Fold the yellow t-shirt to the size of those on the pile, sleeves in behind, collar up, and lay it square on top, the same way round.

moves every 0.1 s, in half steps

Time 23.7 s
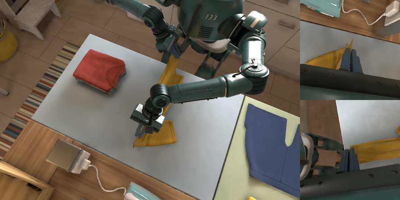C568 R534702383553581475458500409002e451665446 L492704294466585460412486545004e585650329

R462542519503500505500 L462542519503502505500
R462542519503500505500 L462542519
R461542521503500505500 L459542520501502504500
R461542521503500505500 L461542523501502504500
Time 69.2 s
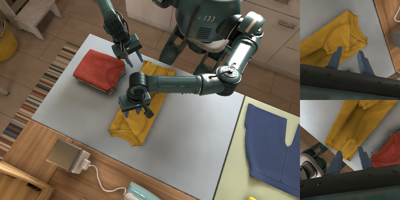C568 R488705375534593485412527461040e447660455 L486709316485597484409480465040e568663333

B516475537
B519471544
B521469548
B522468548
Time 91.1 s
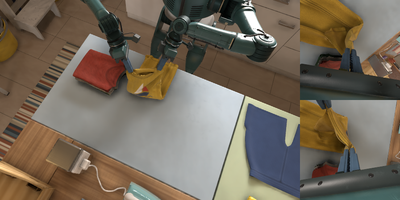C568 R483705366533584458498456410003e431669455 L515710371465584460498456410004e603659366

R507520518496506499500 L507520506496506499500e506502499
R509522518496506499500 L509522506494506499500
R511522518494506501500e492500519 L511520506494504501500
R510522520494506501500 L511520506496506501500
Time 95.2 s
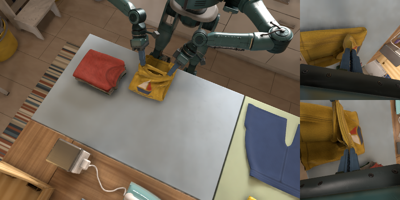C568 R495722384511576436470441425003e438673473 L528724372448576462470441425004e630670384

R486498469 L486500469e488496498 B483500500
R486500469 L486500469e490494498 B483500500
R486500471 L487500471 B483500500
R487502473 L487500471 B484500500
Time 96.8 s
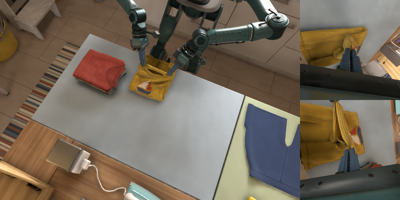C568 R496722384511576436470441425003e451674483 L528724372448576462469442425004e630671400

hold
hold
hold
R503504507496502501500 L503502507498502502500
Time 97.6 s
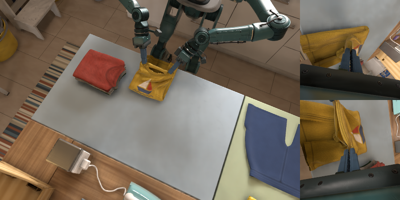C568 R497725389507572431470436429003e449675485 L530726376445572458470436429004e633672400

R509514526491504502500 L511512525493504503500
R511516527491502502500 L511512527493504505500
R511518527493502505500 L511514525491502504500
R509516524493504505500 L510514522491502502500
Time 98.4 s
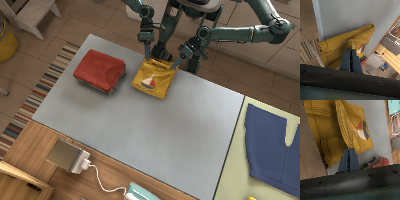C568 R501731398502565424471428438003e446682490 L534732385440565453471428437004e638679401

R507516518495500503500 L507514516493500503500e502508500
R505516515495500503500 L507514516493500503500e502510500
R505514515494500501500 L505514513493500503500
R504512513494500501500 L504512511495500503500
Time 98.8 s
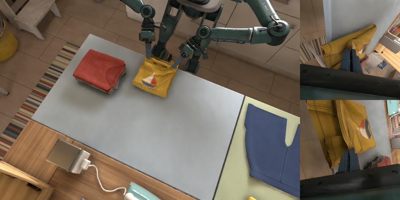C568 R502735402501562421472425440003e445686492 L535735388439562450472425440004e639682401

R504508509493500503500 L502506509495500503500
R503504505 L503502505
hold
L500500500
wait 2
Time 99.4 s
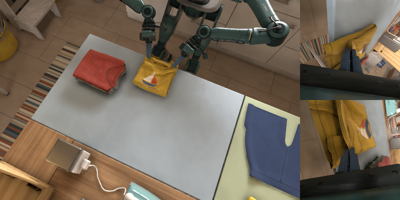C568 R503735403501560420473423442003e445688492 L535735389438560449473424441004e640683401

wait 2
Re500494498 Le500500500
Re500498498 Le500504500
R500498502e500504502 Le502508502
Re497510504 Le504508501
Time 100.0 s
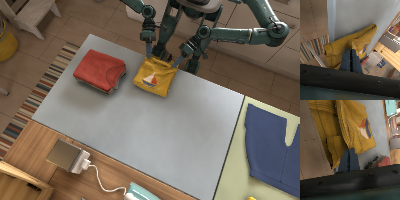C568 R503735403501560420473423442003e445688492 L535736389438560449473424441004e640684401

Re500510502 Le502508502
Re500514502 Le502512502
Re500516502 L500496498e505514503
Re500516502 L500496498498500500500e503514505
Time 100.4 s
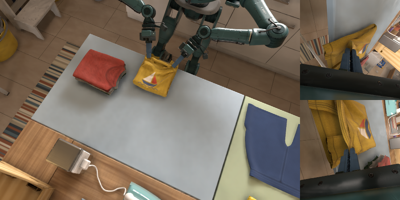C568 R503735403501560420473423442003e445690493 L535735389438560450473424441004e640687401

Re499518504 Le505520503
Re499518504 L500500500e503516505
Re501518504 Le503516505
Re501520504 Le503520505
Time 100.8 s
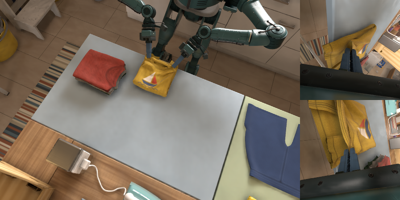C568 R503735403501560420473423442003e445694494 L535735389438560449473423442004e641690402

Re502520502 Le505520505
R500500500e502518502 Le503518505
Re502518502 Le503516505
R498502500e502516502 L500502500e503514505
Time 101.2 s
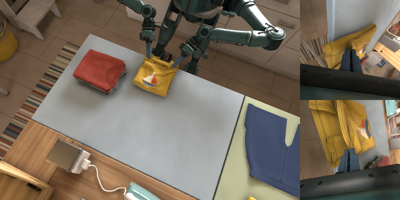C568 R503735403501560420473423442003e445698495 L535735389438560449473423442004e642694403

Re502512502 Le501512504
Re502510500 Le502510502
Re502508500 L500500498e502508502
hold
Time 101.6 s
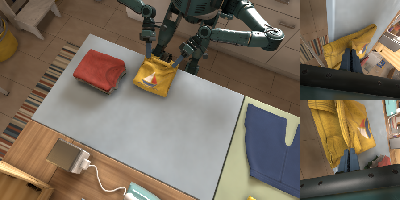C568 R503735403501560420473423442003e445700495 L535735389438560449473423442004e642696404

hold
hold
hold
L502502500
R502504502498500502500 L504504503498500500500
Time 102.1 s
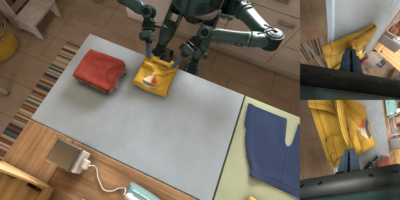C568 R503735403501560420473423442003e445700495 L535735389438560449473423442004e642696404

R503506505495500503500 L503506507496500501500
R505508507495500503500 L504508509493500503500
R504508509493500503500 L504508509493500503500
R502508509493500503500 L505508507493500503500
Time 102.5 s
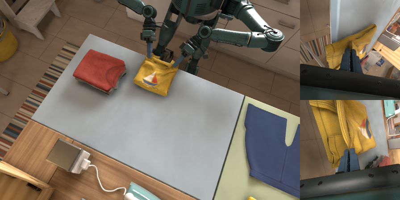C568 R503737404500557418474421445003e445702495 L536737390437557447474421445004e643698404

R503506507495500503511 L503506507496500501510
R502500500498500502500 L502500500
R499494496500500500520 L499494496498500500521
R495490493500500500500 L497490493
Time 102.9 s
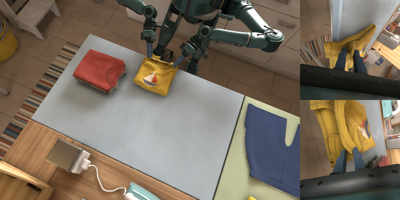C568 R504737405499556417475419446023e445702495 L536737391437556446475419446023e643698403

R497488493500500500510 L497488495500500500510
R502490500498500500500 L500488500500500502500
R504490509498500502505 L504488509498500502506
R507488518498500502500 L507488516496500501500
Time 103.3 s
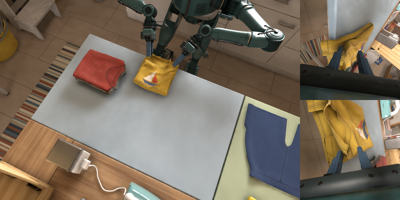C568 R504735405499555416476419447038e445702496 L536735391437555445475419447039e644698404

R508486522498500502506 L509486518496500501505
R509490524496500501500 L510490520
R510492522496500501503 L510492520498500502503
R510496522 L510496520
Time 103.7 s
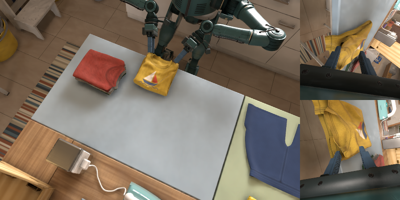C568 R506732409498553415476417449047e444701497 L538732395436553444476417449047e645697404

R510500522 L512500521498500502503
R509504524 L512504523
R511506525498500502505 L509506524
R510506520 L508504520e500494502
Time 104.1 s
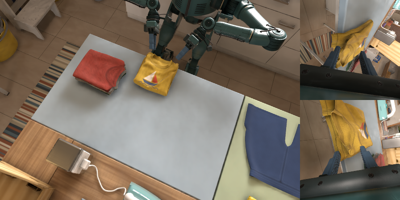C568 R508733414498552414477417450052e444701498 L541733400436552443477417450050e646697405

R507504514 L507504516498500500500
R505502507
R502500502 L502502502500500500503
hold
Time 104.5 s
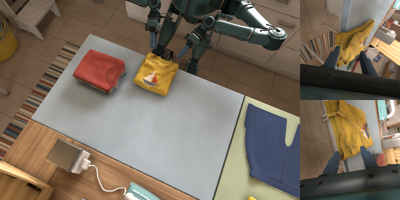C568 R509733416498551414477416450052e444702498 L542733402436552443477416451050e646697405

hold
hold
hold
hold
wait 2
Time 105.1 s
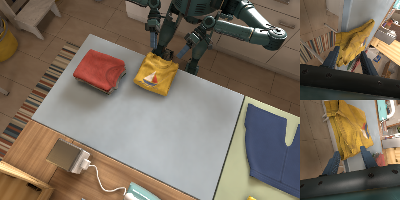C568 R509733416498551414477416450052e444702498 L542733402436552443477416451053e646697405

R500506498500500500510e500494500 L498506498500500500509
R498512498500500500520 L497512495500500500520
R497518495 L497518495
R497522495500500500515 L497520493500500500512
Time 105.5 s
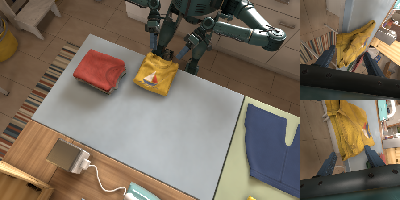C568 R509735416498551414477416450072e444702498 L541735401436552443477416451073e645698404

R497520493 L496520491
R498520491 L496520491
R496520489 L496520491
R494518489 L494518489
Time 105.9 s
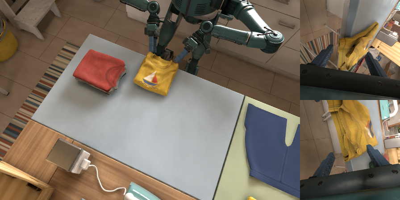C568 R508740414498551414477416450082e444705497 L540739399436552443476416451082e645701403

R493514486 L493516484
R491510484 L493512482
R492506480 L491506482
R492502480 L490500480
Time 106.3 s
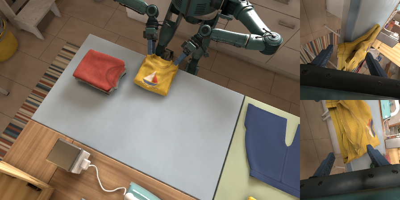C568 R506742411498551414477416450082e444706497 L539742396436551443476416451082e644703403

R490498480 L491498482
R493494484 L493496484e500490500
R496488489 L494488489
R497480495 L497478493
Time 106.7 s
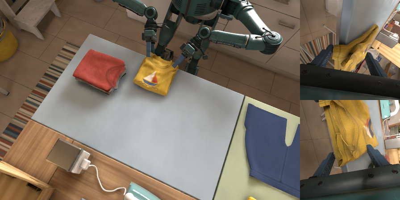C568 R505741407498551414477416450082e444706496 L537741392436552443476416451082e643701403

R498470498 L498470498
R498464498 L500466500
R498468498 L500470498
R498476498e504478503 L499476496
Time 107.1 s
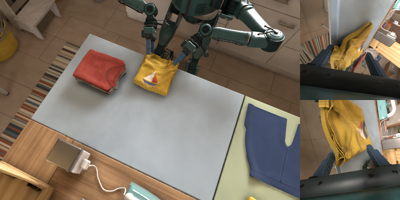C568 R504734407498551414477416450082e444703497 L537734392436551443477416451082e644698404

R497488495e504488499 L497486493
R496496491e502494498 L496494491
R493500484e503502495 L493500486
R492500480e503500495 L491502482
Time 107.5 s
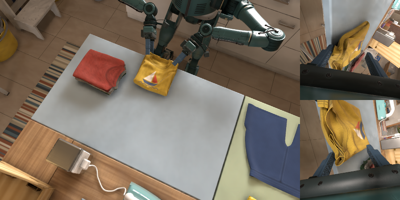C568 R503733405498551414477416450082e445701497 L536733390436552443477416451082e644697404

R492500480 L490500480
R492498480 L490500480
R493500482 L491498484
R495500487 L495500487
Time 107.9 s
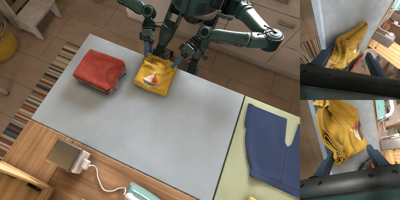C568 R502733401498551414477416450082e445701495 L534733386436552443476416451082e642698403

L498500491
R498500498
hold
hold
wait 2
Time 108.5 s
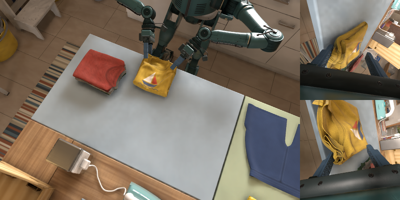C568 R501733400498551414477416450082e445701495 L534733385436552443476416451082e642698403

R500502502500502500489 L500502502500500500489
R502502502500500500478 L499502504500500500478
R503504505500500500500 L501504504
R501504506500500500478 L501504504500500500478
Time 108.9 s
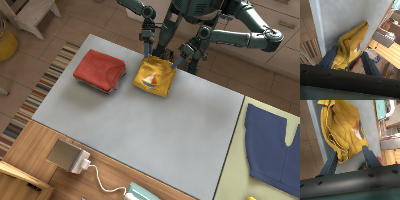C568 R501733400498551414477416450057e445701495 L534733386436552443477416451057e642698403

R503506507 L503506505
R503508507500500500485 L503508507500500500485
R503508507 L505508507
R503508507500500500488 L503510507500500500488
